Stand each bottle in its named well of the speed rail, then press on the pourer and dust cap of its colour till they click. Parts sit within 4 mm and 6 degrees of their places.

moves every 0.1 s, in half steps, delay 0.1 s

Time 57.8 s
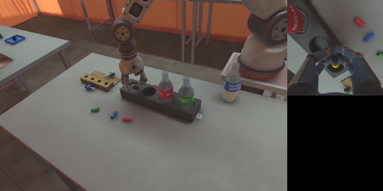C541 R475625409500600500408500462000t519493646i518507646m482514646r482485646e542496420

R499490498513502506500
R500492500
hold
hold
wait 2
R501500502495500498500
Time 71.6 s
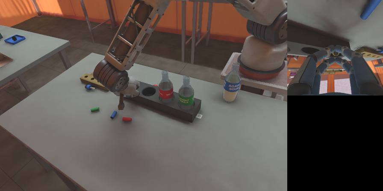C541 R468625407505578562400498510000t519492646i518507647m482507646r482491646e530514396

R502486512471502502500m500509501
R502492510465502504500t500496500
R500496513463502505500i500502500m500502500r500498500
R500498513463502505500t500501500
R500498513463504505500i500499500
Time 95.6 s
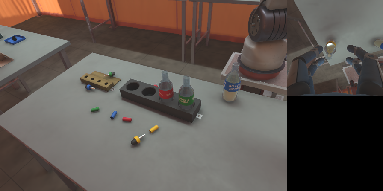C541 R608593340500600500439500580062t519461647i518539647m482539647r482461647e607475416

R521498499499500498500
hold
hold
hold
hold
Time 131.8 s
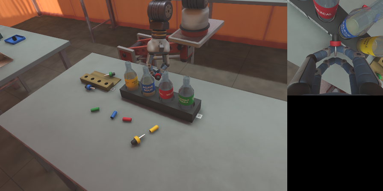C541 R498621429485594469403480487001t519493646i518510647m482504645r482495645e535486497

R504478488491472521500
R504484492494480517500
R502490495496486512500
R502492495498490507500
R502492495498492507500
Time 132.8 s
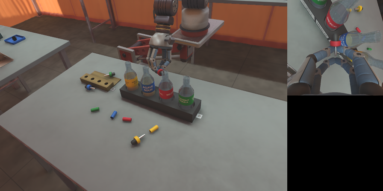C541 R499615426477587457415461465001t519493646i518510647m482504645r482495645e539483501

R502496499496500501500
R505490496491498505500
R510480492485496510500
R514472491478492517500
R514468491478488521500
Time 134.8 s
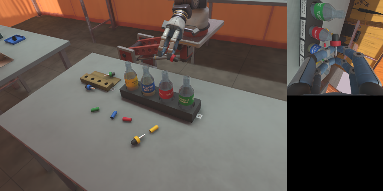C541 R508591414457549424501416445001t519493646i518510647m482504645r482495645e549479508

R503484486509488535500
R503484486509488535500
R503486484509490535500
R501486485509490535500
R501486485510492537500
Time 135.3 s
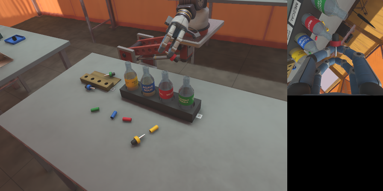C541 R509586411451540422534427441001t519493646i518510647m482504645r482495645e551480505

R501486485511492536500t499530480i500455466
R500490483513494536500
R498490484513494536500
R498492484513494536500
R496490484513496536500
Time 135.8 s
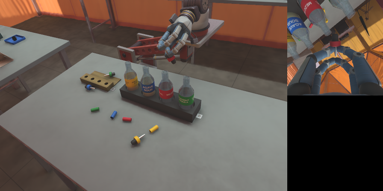C541 R509582406445530423560449438001t518493646i518510647m482504645r482495645e552482501

R496492482513498536500
R496494482515500535500
R496496482515500535500
R496496482515500535500
R494502485514500531500
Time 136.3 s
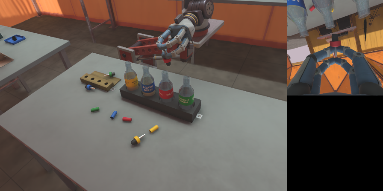C541 R507580401437520425573483434001t518493646i518510647m482504645r482495645e553485492

R495508487512502526500
R497512493508502516500
R500512496505500509500
R499508498
R499504498501500502500
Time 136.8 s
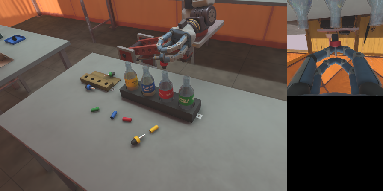C541 R506582399433515427574501433001t518493646i518510647m482504645r482495645e553488487

hold
hold
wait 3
R500504500500500496500
R498512501499502492500
R498516501499502492500
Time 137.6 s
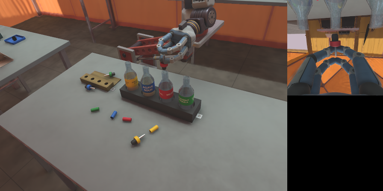C541 R506583399433516427574501433001t518493646i518510647m482504645r482495645e553489486

R500520500500502494500
R500520500
R500520500
R500516500
R500512500
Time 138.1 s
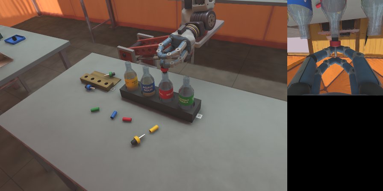C541 R506588399433519428573498432001t518493646i518510647m482504645r482495645e552491483

R500508500
Rt501530481i499455466
Ri499455466
Ri499455466
R500502500i499456466
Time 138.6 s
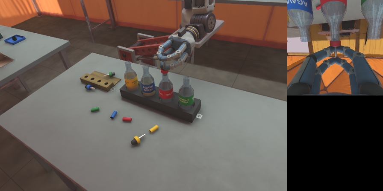C541 R506589399433519428573498432001t519493646i518510647m482504645r482495645e552492482

R500506500i499456466
R500512500i499455466
R500518500i499455466
R500522500i499455466
R500526500t501531479i500456467
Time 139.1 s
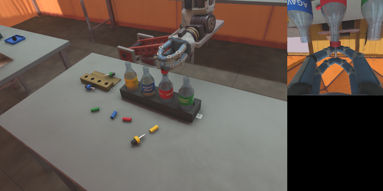C541 R506590399433518428573497432001t518493646i518510646m482504645r482495645e552492480

R500530500
R500532500
hold
hold
R500524500
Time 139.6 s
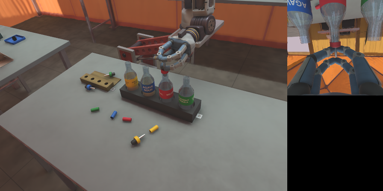C541 R506590399433516428573496432001t517493646i518510646m482504645r482495645e552493479

R500514500
R500504500
R500496500
R500488500
R500482500
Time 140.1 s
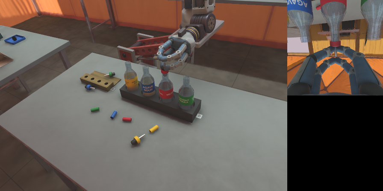C541 R506589399433519428573498432001t519493646i518510646m482504645r482495645e552491482

hold
R500494500
hold
hold
hold
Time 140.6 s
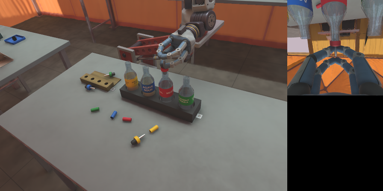C541 R506587399433519428573498432001t519493646i518510646m482504645r482495645e552490483

hold
hold
hold
R500502500
R500506500
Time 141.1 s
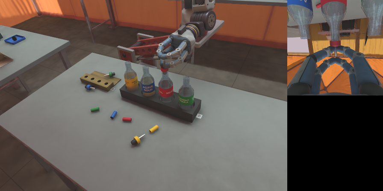C541 R506587399433519428573498432001t519493646i518510646m482504645r482495645e552490483

R500506500
R500506500t499524485i501464477m500469479r500531479
Rt500509496i500486494m500488494r500512494
Rt500499500i500500501m500500501r500500501
Ri500501500m500501500r500499500
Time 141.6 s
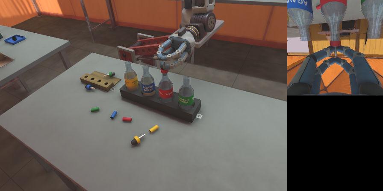C541 R506589399433519428573498432002t519492646i518511647m482505645r482494645e552491482

hold
Rt500500499i500500499m500500499r500500499
Rt500498499i500502499m500502499r500498499
Rt500493500i500505499m500507500r500494500
Rt500489501i500509499m500511501r500490501
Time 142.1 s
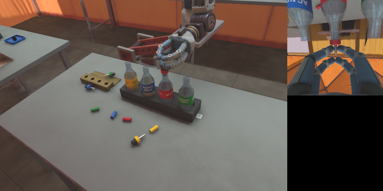C541 R506589399433519428573498432010t519489646i518514647m482508645r482491645e552491482

Rt500492501i500506500m500510501r500491501
Ri500503500m500507501r500493501
hold
hold
hold
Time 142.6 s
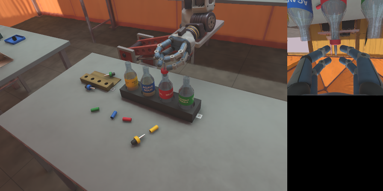C541 R506589399433519428573498432023t519481647i518520646m482519646r482481646e552491482

R500486500m500501500
R499472498
R496460495500498496500
R490458491503498490500
R481472484504498482500
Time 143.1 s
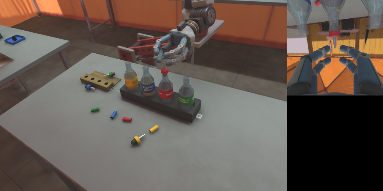C541 R505581398434521428573496432023t519481647i518520646m482519646r482481646e552487490

R474494476505496474500
R462510472505496468500
R453516471506498464500
R446518471508498463500
R445516472508498463500
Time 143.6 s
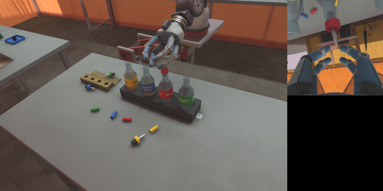C541 R495584390446543428571478433023t519481647i518520646m482519646r482481646e546485494

R443516472510500464500
R443518472513500465500
R449520472515498465500
R455526472517494466500
R463532469520492467500
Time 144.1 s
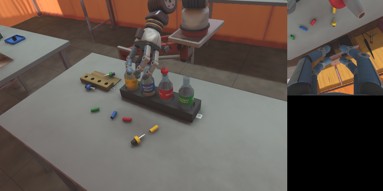C541 R482589384462564433564466431023t519481647i518520646m482519646r482481646e538488492

R471536468520492469500
R481538467519490470500
R486540467520490469500
R490542467521490471500
R494544468524490472500
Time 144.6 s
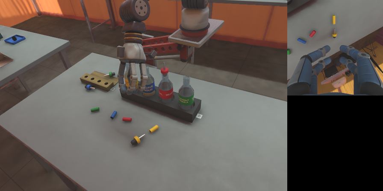C541 R476599376488583445559462429023t519481647i518520646m482519646r482481646e526498481

R499546468526492473500
R500548470528492477500
R504548471526492479500
R506548470527492481500
R507546472527494486500
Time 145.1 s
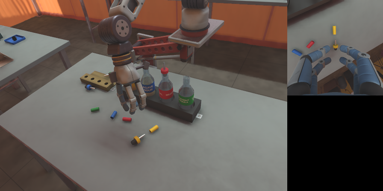C541 R477612368510594467557467424023t519481647i518520646m482519646r482481646e516517466

R507546474526496490500
R508542476523496493500
R510540475522496496500
R509534479516496498500
R509532484513498500500
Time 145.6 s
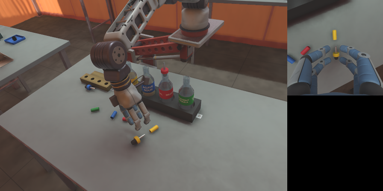C541 R479623362518598490558481421023t519481647i518520646m482519646r482481646e512544452

R507522489509500501500
R506516493506500500500
hold
R500502500
hold
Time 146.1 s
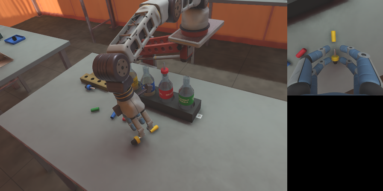C541 R481628360518598496558486420023t519481647i518520646m482519646r482481646e512560447

hold
hold
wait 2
R502504499502500506500
R506508498503500514500
R509514496505500519500
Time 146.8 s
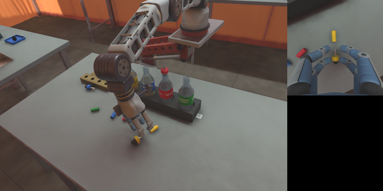C541 R481628360516599497559488420023t519481647i518520646m482519646r482481646e512559447

R509522496507500523500
R507532497505500519500
R506536498503500514500
R502530499
R502520499
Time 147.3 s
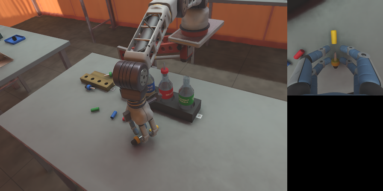C541 R482636360500600500559500420023t519481647i518520646m482519646r482481646e518555445

hold
hold
hold
Rt500504500i500497500m500497500r500503500
Rt500505500i500495500m500495500r500504500
Rt500505500r500504500
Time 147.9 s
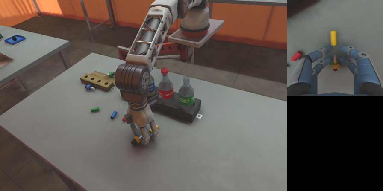C541 R482637360500600500559500420022t519481647i518520646m482519646r482481646e519556445

Rt500505500i500495500m500495500r500505500
Rt500505500i500495500m500495500r500504500
Rt500505500i500495500m500495500r500505500
Rt500505500i500495500m500495500r500505500
Rt500505500i500495500m500495500r500505500
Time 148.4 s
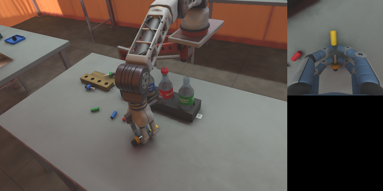C541 R482637360500600500559500420006t519490647i518512647m482512647r482488646e519556445

Rt500505500i500495500m500499500r500500499
Ri500495500m500500499r500499500
R500498500t500503498i500495497m500493497r500507497
R500490500t500506496i500491495m500488495r500512496
R500476500t500503498i500496497m500493498r500507498
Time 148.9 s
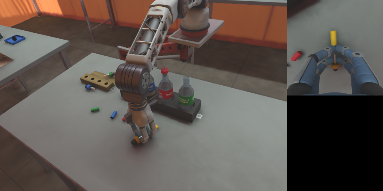C541 R482637360500600500559500420000t519494647i518508647m482510647r482489647e519556445

R500464500
R500464500
R500472500
R500482500
hold
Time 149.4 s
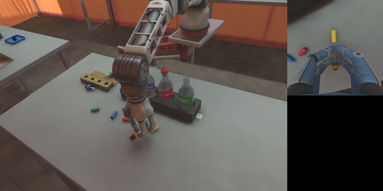C541 R482630360500600500559500420000t519495646i518508646m482510647r482489647e519553445

hold
Rt500502499
hold
R499498503499502498500i500497499
R498492507500504494500
R494482513500508489500
